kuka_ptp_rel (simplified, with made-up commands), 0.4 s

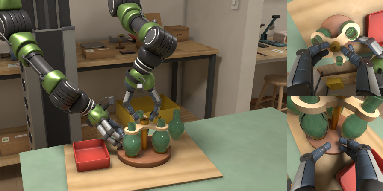R joints -15 11 53 59 -58 6, 571 28 45, 67 42 -61, 67 -70 25, 20, tips 0 -19 146, 12 18 147, -12 18 146. L joints -11 34 48 30 -97 65, 623 77 142, 7 9 -99, -58 -81 -11, 31, tips 0 25 145, 12 -24 146, -12 -24 147. Torso joints 841. Base. Camera 1417 -418 561, -79 49 -35, 53 85 1

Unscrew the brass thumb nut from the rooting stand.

R: PTP_REL {A1 -0.01, A2 -0.05, A3 0.08, A4 -0.01, A5 -0.01, A6 0.03}
R: GRIP(28.4)
L: PTP_REL {A1 -2.82, A2 6.07, A3 -11.10, A4 -20.08, A5 -7.76, A6 -41.09}
L: GRIP(33.4)
L: SET_middle({middle_x 0.0, middle_y -1.0, middle_z -0.3})
